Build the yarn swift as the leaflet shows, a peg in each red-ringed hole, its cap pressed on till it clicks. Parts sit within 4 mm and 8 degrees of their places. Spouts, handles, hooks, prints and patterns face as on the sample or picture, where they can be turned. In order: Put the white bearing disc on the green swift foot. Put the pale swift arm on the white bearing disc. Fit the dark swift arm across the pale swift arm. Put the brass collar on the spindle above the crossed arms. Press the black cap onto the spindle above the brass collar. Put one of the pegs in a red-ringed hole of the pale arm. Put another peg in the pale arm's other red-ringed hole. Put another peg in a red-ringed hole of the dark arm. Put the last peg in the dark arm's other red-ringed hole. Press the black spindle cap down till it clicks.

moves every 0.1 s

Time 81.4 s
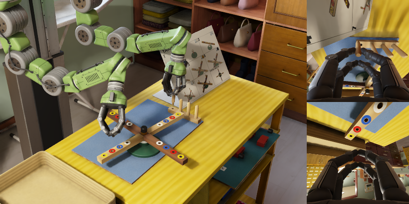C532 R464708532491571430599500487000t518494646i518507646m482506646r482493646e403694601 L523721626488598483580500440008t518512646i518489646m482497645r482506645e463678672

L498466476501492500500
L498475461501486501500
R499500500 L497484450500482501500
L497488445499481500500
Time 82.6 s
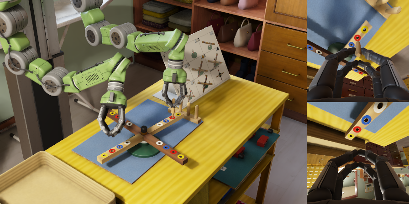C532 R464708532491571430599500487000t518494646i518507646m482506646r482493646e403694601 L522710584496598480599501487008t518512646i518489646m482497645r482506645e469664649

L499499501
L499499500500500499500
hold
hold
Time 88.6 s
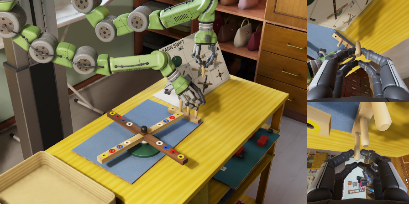C532 R551722605568570479530500595013t518484647i518513647m482506647r482493647e431679618 L558690633501598480600500507008t518512646i518489646m482497645r482506645e487652670

R493463496500502500500t500517492i500476488m500479487r500521488
R483464487500508500500t500526486i500464478m500467476r500533477
R472471478500513500500t500527484i500463475m500465473r500534474
R464481472500516500500t500527485i500463476m500465475r500534475
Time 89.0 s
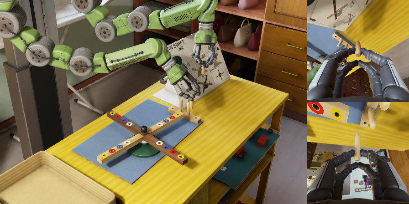C532 R543708598565570470542499591008t518487646i518511646m482504645r482495645e427680617 L558690633501598480600500507008t518512646i518489646m482497645r482506645e487652670

R461488469499518501500r500534476
R460492468499518501500
R460493468500519500500 L498497500
R459493467500519500500 L496488498
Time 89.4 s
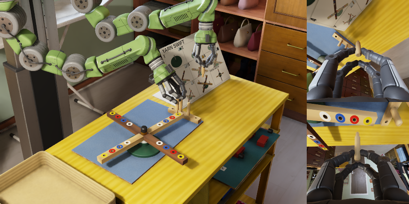C532 R526704584555570455564499577008t518487646i518511646m482504645r482495645e420687616 L557689633501598480600500507008t518512646i518489646m482497645r482506645e487652670

R459493467500519501500 L492480492
R460493468500519501500 L483488479500502500500e494497490
R460492467499519501500 L473504467500504500500e488510485
R460493466499519501500 L469516461500505500500e484517483
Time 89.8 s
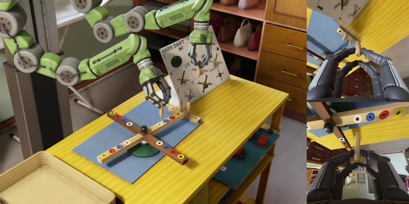C532 R509701570541571442582500557008t518487646i518511646m482504645r482495645e414689613 L550687622501598480600500503008t518512646i518489646m482497645r482506645e483651666

R460493467500519500500 L469521460500505500500e484519483
R460493467500519500500 L469524460499505500500e485520483
R460492467500519501500 L469524461499505500500e485519483
R460492467500520501500 L469523461500505500500e487517484
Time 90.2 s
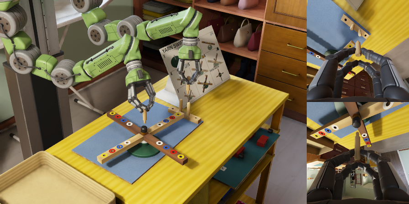C532 R492698556524571434594499533008t518487646i518511646m482504645r482495645e410690610 L537698605499598479600500496008t518512646i518489646m482497645r482506645e476659659

R460493467499520501500 L468523461500505500500e487516482
R460493467499519501500 L469522461500505500500e488515483
R460493467500519501500 L471521463499505500500e490514483
R460494466500519501500 L476517470499504500500
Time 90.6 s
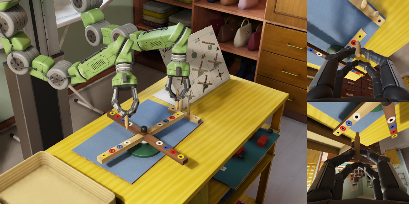C532 R476695542505571430600500507008t518487646i518511646m482504645r482495645e408689605 L525707589498598480599500489008t518512646i518489646m482497645r482506645e471666652

R462499468500518501500 L482512479499503500500
R468513474499515500500 L490506490
R477527482499511500500
R487531491 L499499501
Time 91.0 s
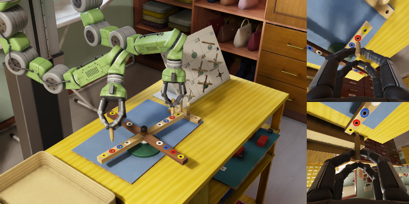C532 R463702531491571430599500487008t518487646i518511646m482504645r482495645e405691601 L521710585497598479599500487008t518512646i518489646m482497645r482506645e469668650

R496526498500502501500
R499515501
hold
hold
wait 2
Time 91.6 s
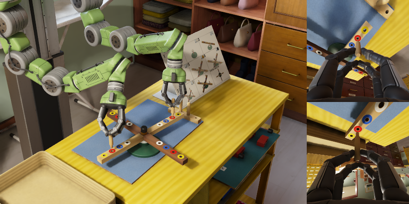C532 R463708531490571430599501487008t518487646i518511646m482504645r482495645e403694601 L521710585497598479599500487008t518512646i518489646m482497645r482506645e469668650

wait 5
R500500501
hold
hold
R499499500
L498500500501500500500
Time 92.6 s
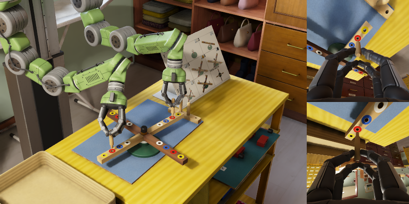C532 R464708531490571430599501487008t518487646i518511646m482504645r482495645e403694601 L522710585497598479599500487008t518512646i518489646m482497645r482506645e469668650

R499501500 L498501500503500499500
R499504500 L497503501504500498500
R499505500 L497504501505500498500
R499505500 L497504500504500499500
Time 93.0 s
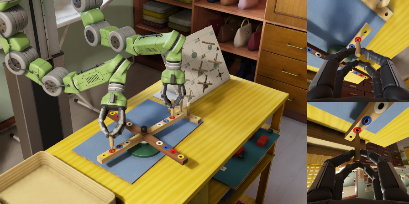C532 R464710531490571430599501487008t518487646i518511646m482504645r482495645e403695601 L521711585499599484599499487008t518512646i518489646m482497645r482506645e468667648

R499504500 L498504500502500499500
R499504501 L499504501
R499504501 L499504501
R499504501 L499504501
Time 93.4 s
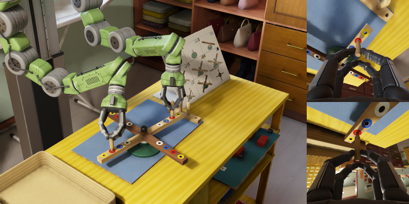C532 R464712531490571430599501487008t518487646i518511646m482504645r482495645e403696601 L521713585500599486599498487008t518512646i518489646m482497645r482506645e468668648

R499504500 L499504501
R499505501 L499505501
R499507500 L499506501
R500508500 L499507500
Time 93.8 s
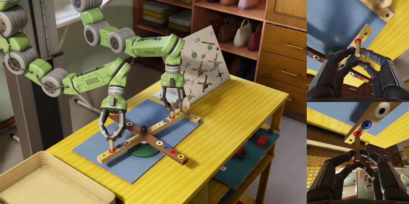C532 R464713531490570430599500487008t518487646i518511646m482504645r482495645e402696601 L521714585500599486599498487007t518512645i518489645m482497645r482506645e468669648

R500509500 L499509500
R499509500 L499510500
R499510500 L499511500
R499512500 L499511500
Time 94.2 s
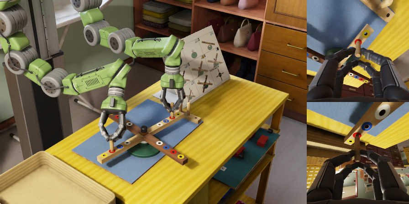C532 R464714531491570429599500487008t518487646i518511645m482504645r482495645e402697601 L521716585501599486599498487007t518512645i518489645m482497645r482506645e468670647

R499512499 L499512500
R499510499
R501501499500500500500 L501501499500500500500
hold
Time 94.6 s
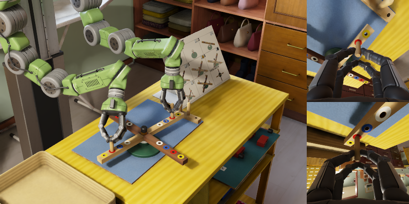C532 R464715531491570430599500487008t518487646i518511646m482504645r482495645e402697601 L521716585501599486599497487007t518512645i518489645m482497645r482506645e468670647

hold
hold
R498500501
hold
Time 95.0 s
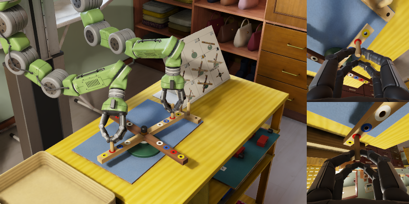C532 R464715531491570429599500487008t518487646i518511646m482504645r482495645e402697602 L521716584501599486599498487007t518512645i518489645m482497645r482506645e468670647

Rt501525486i499465478m500467476r500532477 Lt500477488i500535478m500534476r500467477
Rt500513495i499481492m500483491r500517491 Lt500488495i500519492m500518491r500482491
Rt499500500i500499500m500499500r500501500 Lt500501500i500501500m500501500r500499500
Rt500499500i500501500m500501500r500499500 Li500499500m500499500r500501500
Rt500499500i500501500m500501500r500499500 L499501501t500501500i500498500m500499500r500501500
Rt501499499i500501499m500501499r500499499 Lt500501499m500499499r500501499
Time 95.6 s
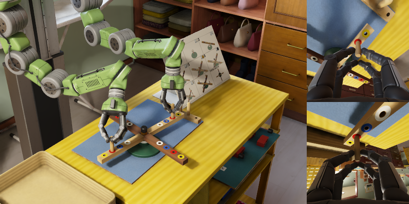C532 R464715531491570430599500487013t517485646i518513646m482507646r482492646e402697602 L521716584501599486599498487012t518515646i518486646m482494647r482508646e468670648

Rt500497499i500502499m500502499r500498499 Lt500503500i500497500m500498499r500502499
Rt501494500i500506500m500510500r500491500 Lt500506500i500494500m500490500r500509500
Rm500511501r500490501 Lt500506501m500489501r500509501
Rt501498501i500504501 Lt500503501i500497501m500490501
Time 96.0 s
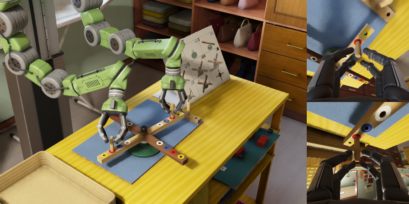C532 R464715531491570430599500487023t518479646i518518646m482516646r482485646e402697602 L521717584501599486599498487023t518520646i518481646m482485646r482516646e468670648

Rt500501501i500501501 Lt500499501r500504501
Rt500502500
hold
Rr500499500
hold
R499495501 L499494501
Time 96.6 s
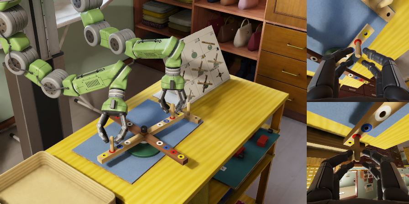C532 R464715531491570429599500487022t518481646i518519647m482518647r482482646e402697602 L521717584501599486599498487022t518519647i518481647m482482647r482518647e468670648

R499487501 L499486501500500501500
R499481501 L499481501500500502500
R499480501 L499481500
R499486501 L499486500500500501500
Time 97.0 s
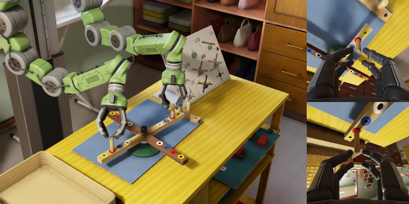C532 R464709531491570429599500487022t518481646i518519647m482518647r482481646e403695601 L521710585499599486599499487022t518519647i518481647m482482647r482518647e469666647

hold
hold
hold
R499499500 L498499501
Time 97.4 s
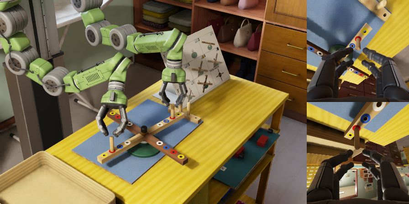C532 R464707531491570430599500487022t518481646i518519647m482518647r482481646e404694601 L521709584498599486599500487022t518519647i518481647m482482647r482518647e469664647

Rt500503500i500496500m500497500r500502500 Lt500496500i500504500m500504500r500496500
Rt500504500i500494500m500495500r500504500 Lt500495500i500506500m500505500r500494500
Rt500504500m500495500 Lt500494500m500505500
Rt500504500i500494500m500495500r500504500 Lt500495500i500506500m500506500r500494500
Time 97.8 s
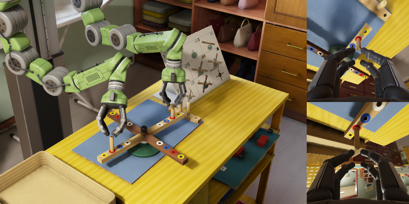C532 R464707531491570429599500487012t518485646i518513647m482514647r482485646e404694601 L521709585498599486599500487011t518513647i518486647m482486647r482513647e469665647

Rt500504500i500494500m500495500r500504500 Lt500495500i500506500m500506500r500494500
Rt500504500i500494500m500495500r500504500 Lt500495500i500506500m500506500r500494500
Rt500504501i500494500m500495500r500504501 Lt500495500i500506500m500506500r500494500
Rt500504500i500495499m500495499r500504500 Lt500495500i500506500m500505500r500495500
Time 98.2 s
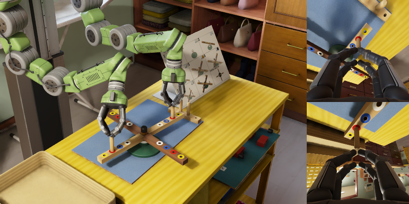C532 R464707531491570429599500487000t518490647i518507647m482508647r482489647e404694601 L521709585498599486599500487000t518507647i518493647m482493647r482507647e469665647

Rt500505500m500495500r500505500 Lt500492497i500512495m500511495r500488495
Rt500505500i500498500r500506500 Lt500482490i500525485m500525485r500474485
Rt500501500i500498500m500499500r500501500 Lt500483491i500525486m500525486
Rt500505498i500492497m500494497r500506497 Lt500489495i500516492m500517492r500483492
Ri500492497m500493497r500507497 Lt500497498i500506497m500506497r500494497
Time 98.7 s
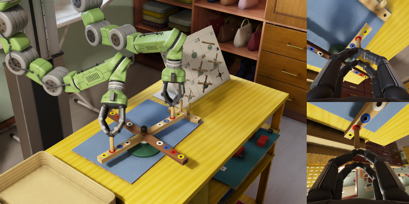C532 R464707531491570429599500487000t518493647i518505647m482505647r482493647e404694601 L521709585498599486599500487000t518506646i518494647m482494647r482506647e469665647

Rt500506498i500493497 Lt500498499i500504498m500504498r500495498
Lr500495498
Rt500505498
Lt500497498r500495497
Rr500505498 Lt500498498
Rt500504498i500494497 Li500504498m500505498
Rm500495498 Lr500496498
Lm500504498
hold
Rt500503498
Ri500495498
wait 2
Rr500504497
Rm500496497
Rt500503498 Lr500496498
Rm500496498
hold
Ri500496498r500504499
R499500501 L499500500m500503498
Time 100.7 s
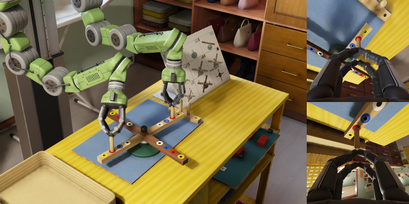C532 R464707531491570429599500487000t518493646i518505647m482505646r482492646e404694601 L521709585498599486599500487000t518507646i518494646m482494646r482506646e469665647

R498504501 L499504501
R498508501i500496498m500496498 L499509501
R498510501r500504498 L498511502
R498513501t500512494i500481490m500483491r500518491 L498514502t500495498i500507497m500508497r500492497
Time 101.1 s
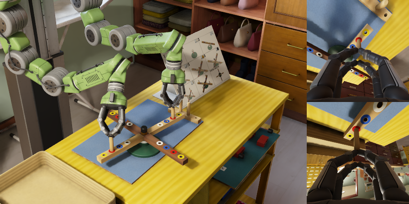C532 R464709532491570429599499487000t518493646i518506647m482505646r482493646e403695601 L521710585499599486599499487000t518507645i518493646m482493646r482506646e469666647

R498516500t500521488i500468479m500470481r500530481 L499518502i500508497
R499518499t501527484i500461472m500464474r500536474 L500520500501500501500t500495499m500509497r500491497
R499517499 L500517500t501494499i500510497
Ri500460472r500536475
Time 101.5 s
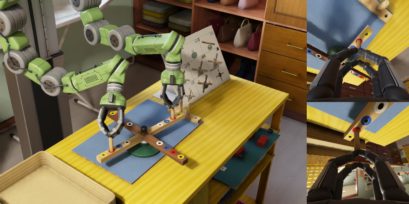C532 R463710532492569428599498487000t517495645i518507647m482503645r482494645e403696601 L521712585500599486599498487000t518506645i518493646m482494646r482505647e469667647

Lm500509497r500491496
Li500511496m500510496
Lm500509496r500492496
Lm500510496r500490496
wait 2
R500513499 L500513500
R500509499 L500509500
R500505499 L500505500
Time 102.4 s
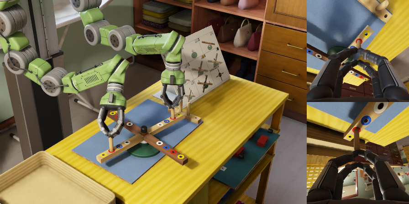C532 R463710532491570429599499487000t517496645i518505646m482503645r482494645e403696601 L521711585499599486599499487000t518506646i518493647m482494647r482505647e469666647

R499501499t502526485m500464475r500536475 L499501500
R498499500i500461472 L498499501
R498497501 L498497501t500494498
Ri500462472m500464474 L498497501i500511496
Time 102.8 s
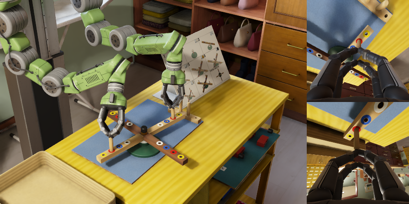C532 R464709531491570430599500487000t518496646i518505647m482503646r482494645e403695601 L521711585498599487599500487000t519506646i518494647m482494647r482505647e469666647

Rt501525484 Lm500511496
Rt501520488i500468479m500471481r500530482 Lt500492497i500512495m500512495r500488495
Rt501514493i500476487m500479489r500522489 Lt500491496i500513494m500513494r500487494
Li500515493m500514493r500485493
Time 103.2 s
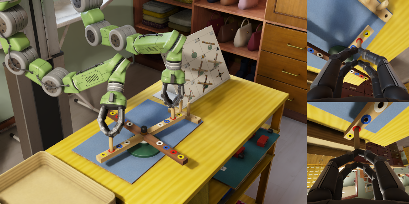C532 R463709532491570429599500487000t518496646i518506647m482503646r482494646e403695601 L521711585498599486599500487000t518505646i518494647m482495647r482505647e469666647

Rt501517491i500472483m500475485r500526485 Lt500490495i500516492m500516492r500484492
Rt500520488i500469480m500471481r500530482 Lt500489494i500517491m500517491r500483491
Rt500522487i500466477m500468478r500533479 Lt500491496i500514493m500513494r500486493
Rt500525484i500463473m500465474r500536475 Lt500497498i500506497m500505497r500494497
Rt501523485i500465475m500467476r500533477 Lt500498499i500505498m500505498
Rt501516490i500473483m500476484r500525485 Lr500495497
Rt501508495i500483491m500485492r500515492 Lt500497498m500505497
Rt500505496i500486492m500489493r500512493 Lt500499499i500503498m500503498r500497498
Rt500496498i500499496m500501497r500500497 Lt500506499i500495499m500495499r500505499
Rt500486500i500514500m500515500r500488500 Lt500513500i500487500m500487500r500513500
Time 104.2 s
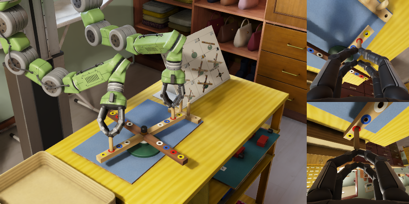C532 R463709532491570429599500487000t518492644i518506645m482506645r482492645e403695601 L521711585498599486599500487001t518509646i518492646m482492646r482508646e469666647

Rt500483501i500519501m500520501r500483501 Lt500514500i500485500m500485500r500515500
Ri500516502m500516502r500485502 Lr500512501
Rt500494501m500508501r500492501 Lm500495500
Rt500500501i500502500r500498500 Lt500501500i500498500r500502500
Rm500500501r500501500
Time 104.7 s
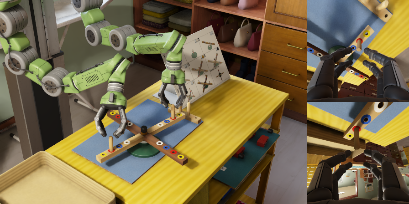C532 R463709532491570429599500487029t518477647i518522647m482522646r482477646e403695601 L521711585498599486599500487027t518522646i518479646m482479646r482521647e469666647

Ri500499500m500499500 Lt500499500
Rt500501500 Lr500499500
Ri500499500 Li500501500m500501500
Ri500499500m500499500r500501500
hold
Rt500501500i500499500m500499500r500501500
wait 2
R499493501 L500493502500499500500
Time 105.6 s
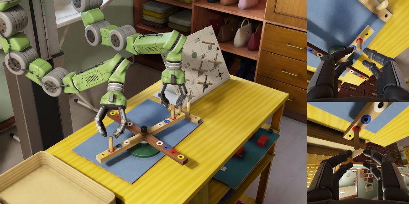C532 R463709532491570430599500487025t518479647i518521647m482521646r482479646e403695601 L521711585498599487599500487025t518521646i518480646m482480646r482520646e469666647

R499482501 L501482504499498500500
R504474509501496500500 L504475511498494500500
R511474522501490500500 L508477521497488500500
R518483533501485500500 L511483529496484500500
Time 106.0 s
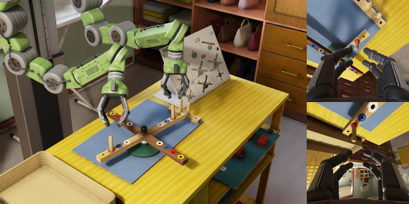C532 R467699537497571430600500496025t518479647i518521647m482521646r482479646e404692602 L524702591500599483600500499025t518521646i518480646m482480646r482520646e469662651

R522496539502483500500 L513490532495483500500
R523505540502482500500 L514495532495482500500
R523509539502481500500 L514497531496482500500
R524509539503481500500 L513496530496482499500
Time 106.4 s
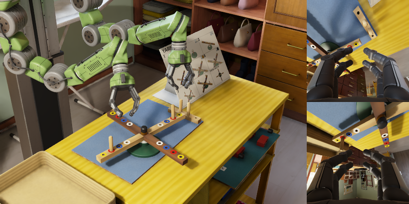C532 R478701555516573434597500523025t518479647i518521647m482521646r482479646e403694609 L531699604506597477597500526025t518521646i518480646m482480646r482520646e468664660

R523508539503482501500 L513496529496482499500
R523507538502482501500 L513495530496482498500
R524508538502481500500 L513495530496482498500
R526508536502481500500 L512496530496483498500
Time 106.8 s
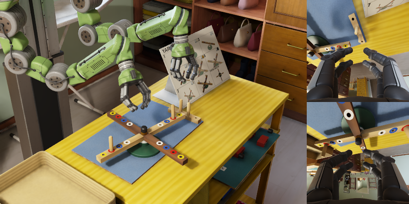C532 R489705571532575442587500549025t518479647i518521647m482521646r482479646e403696613 L537697617515595473586501551025t518521646i518480646m482480646r482520646e465667668

R528507534502481501500e503500503 L512496530497483497500e498513512
R530508532502481501500e507495505 L513496530497482497500e499514511
R532508530502481501500e504496502 L513496529497482497500e498511511
R534507528502481501500 L513495529497482497500
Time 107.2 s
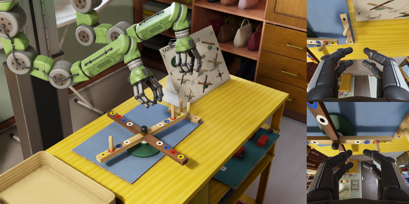C532 R503709585544577455570501571025t518479647i518521647m482521646r482479646e405695616 L543696630526593474570500571025t518521646i518480646m482480646r482520646e464672674

R536507527502482501500 L512496529498483497500
R537507525502481501500 L510496525498485497500
R537508524502481501500 L508497519498488497500
R538507523502481501500 L504497511499492498500
